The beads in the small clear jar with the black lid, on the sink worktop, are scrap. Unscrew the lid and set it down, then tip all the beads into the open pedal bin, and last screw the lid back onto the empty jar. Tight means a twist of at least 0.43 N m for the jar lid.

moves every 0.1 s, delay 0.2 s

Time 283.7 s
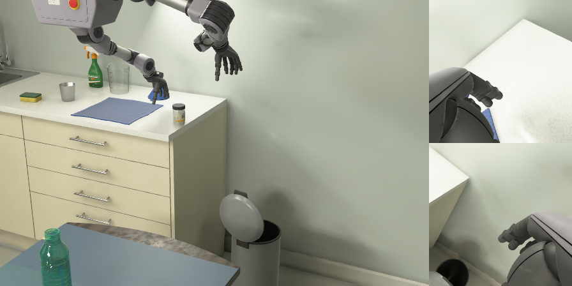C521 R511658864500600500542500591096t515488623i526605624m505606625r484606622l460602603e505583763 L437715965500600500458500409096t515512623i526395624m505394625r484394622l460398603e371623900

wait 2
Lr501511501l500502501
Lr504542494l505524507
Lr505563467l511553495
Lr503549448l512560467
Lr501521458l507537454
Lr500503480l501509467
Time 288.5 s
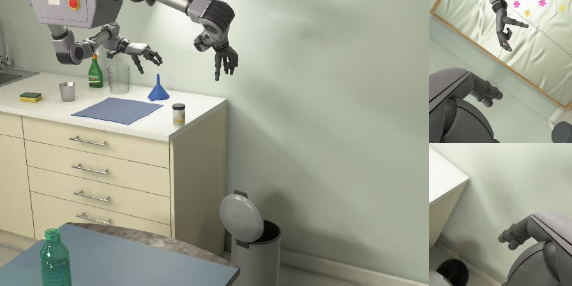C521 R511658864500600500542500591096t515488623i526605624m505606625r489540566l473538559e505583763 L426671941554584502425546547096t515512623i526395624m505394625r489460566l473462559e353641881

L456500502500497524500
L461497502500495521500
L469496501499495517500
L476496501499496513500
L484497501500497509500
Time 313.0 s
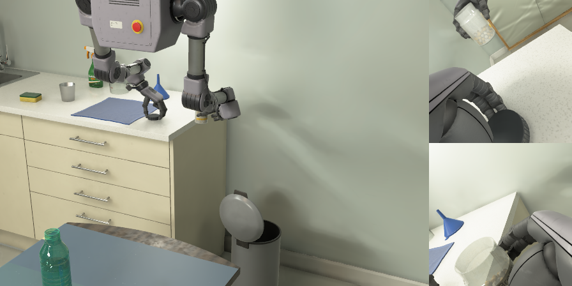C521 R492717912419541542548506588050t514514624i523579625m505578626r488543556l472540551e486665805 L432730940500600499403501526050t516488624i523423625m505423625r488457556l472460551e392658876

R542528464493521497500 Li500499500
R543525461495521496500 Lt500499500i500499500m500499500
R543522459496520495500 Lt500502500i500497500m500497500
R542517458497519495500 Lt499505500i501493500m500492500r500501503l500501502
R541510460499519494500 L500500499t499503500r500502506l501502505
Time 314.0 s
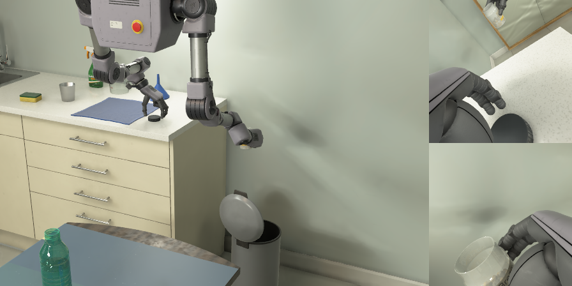C521 R540732879475552582595496532050t514514624i523579625m505578626r488543556l472540551e491664776 L432725940500600500403500526073t515497624i524411625m505407625r489460564l473462558e391658875

R524493461504511493500 L500476499l500500501
R518500448501507497500 L500488499
R515502441500504499500
R513501438500502500500
R510497439
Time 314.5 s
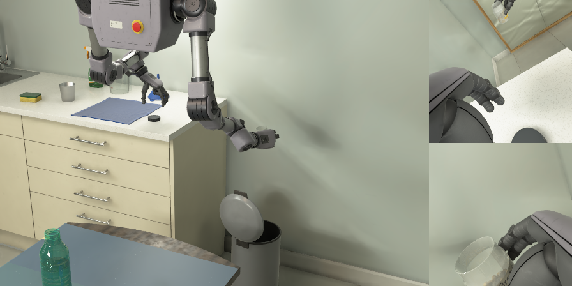C521 R556726861499545589598482510050t514514624i523579625m505578626r488543556l472540551e493662766 L432712940500600500403500526082t515502624i525405625m505405625r489460566l473462560e388659873

R508492439501500501500t506543486m500479494
R506488439502498502500
R502484441502496503500
R499480441502494505500
R495475444503491508500
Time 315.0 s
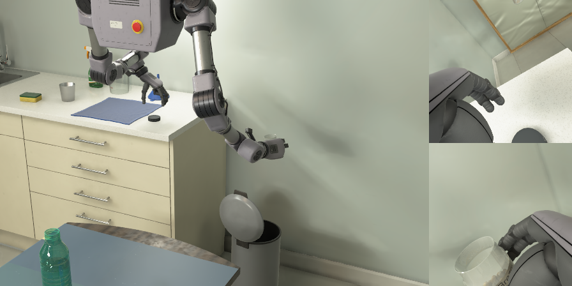C521 R561722827497544590598484512050t515513624i523579625m505578626r488543556l472540551e498651744 L432712940500600499403500526082t515502624i525405625m505405625r489460566l473462560e388659873

R491472448504490510500
R490476460503491509500
R491483474502493507500
R495490487502496504500
R499497496501498502500
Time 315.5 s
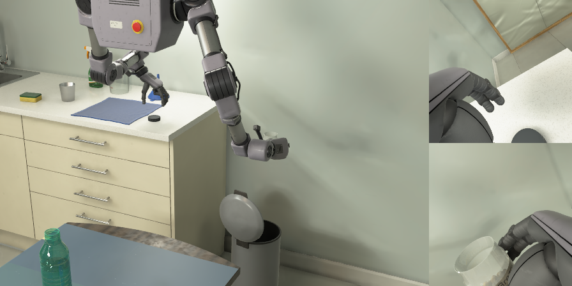C521 R557709801476539589596498527050t515513624i523579625m505578626r488543556l472540551e508629724 L432712940500600499403500526082t515502624i525405625m505405625r489460566l473462560e388659873

hold
hold
hold
hold
hold
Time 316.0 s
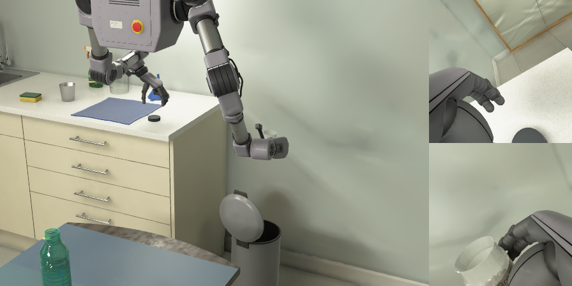C521 R556708799472537589596501530050t515513624i523579625m505578626r488543556l472540551e510625722 L432712940500600499403500526082t515502624i525405625m505405625r489460566l473462560e388659873

hold
B500498504
B500495510
B500490518
B501485525
B501481533
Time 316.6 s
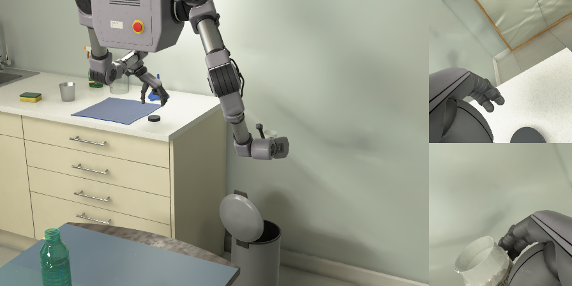C521 R557708800471537588595500531050t515513624i523579625m505578626r488543556l472540551e512626723 L431712940500600499403500525082t515502624i525405625m505405625r489460566l473462560e388659872

B501477540
B501474546
B502470553
B503468557
B503464564
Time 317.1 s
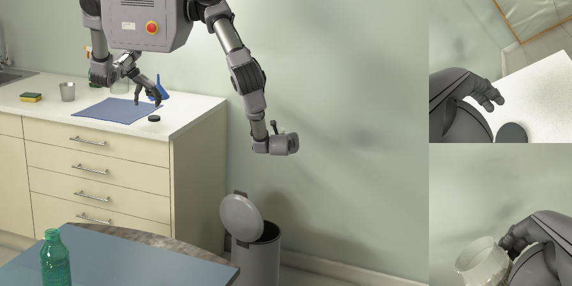C521 R567708812460537584590501543050t515513624i523579625m505578626r488543556l472540551e533626730 L423712934500600500401500512082t515502624i525405625m505405625r489460566l473462560e390659862

B503462567
B503459572
B504457575
B504455579
B504455579
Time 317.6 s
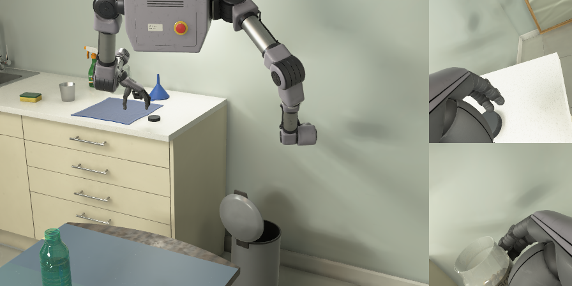C521 R581708838441537572577500564050t515513624i523579625m505578626r488543556l472540551e567626750 L412712922501600500401501487082t515502624i525405625m505405625r489460566l473462560e397659843

L500500500500500501500 B505453582
B505453583
B505453584
B504454583
B504453583
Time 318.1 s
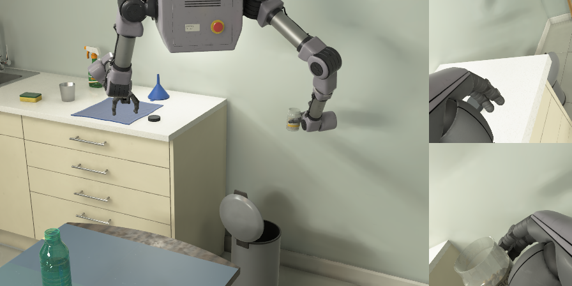C521 R589708875422537550554500584050t515513624i523579625m505578626r488543556l472540551e602626787 L402712903500600500409500458082t515502624i525405625m505405625r489460566l473462560e412659824

B504455579
B504457576
B504458575
B504459571
B503462565
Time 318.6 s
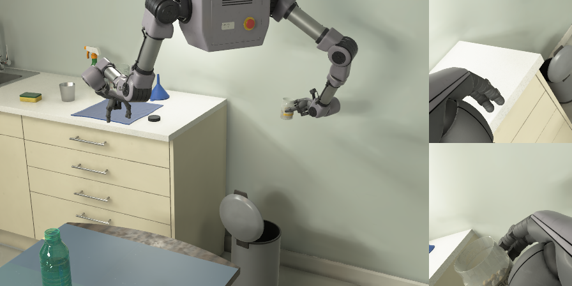C521 R585708912410537524526500597050t515513624i523579625m505578626r488543556l472540551e625626832 L399712882500600500426500432082t515502624i525405625m505405625r489460566l473462560e432659810

B503465562
B502469556
B502472551
B501474545
B501478537
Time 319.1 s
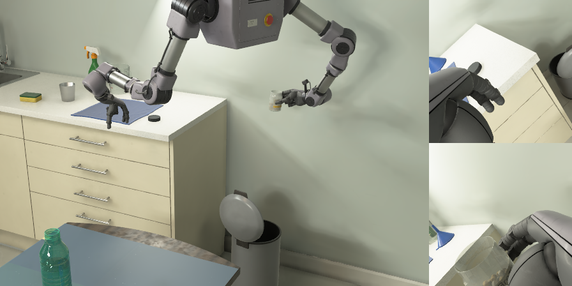C521 R574708940407537502502500600050t515513624i523579625m505578626r488543556l472540551e632626872 L400712866500600500445500416082t515502624i525405625m505405625r489460566l473462560e451659803

R500500499 B501482531
B501487524
B500491516
B500495508
hold
